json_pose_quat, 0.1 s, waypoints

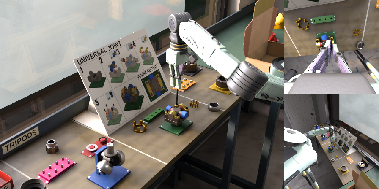R 633 16 172, 0 0 -100, -55 -84 0, 4. Base. Camera 497 1368 876, 17 -86 -49, -98 -20 0
{"arm": {"position": [0.633, 0.016, 0.172], "rotation": [0.001, -0.958, 0.285, 0.000], "gripper": 0.004}, "base": [0.000, 0.000, 0.000]}

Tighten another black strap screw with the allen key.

{"arm": {"position": [0.633, 0.017, 0.172], "rotation": [0.001, -0.998, -0.056, 0.000], "gripper": 0.000}}
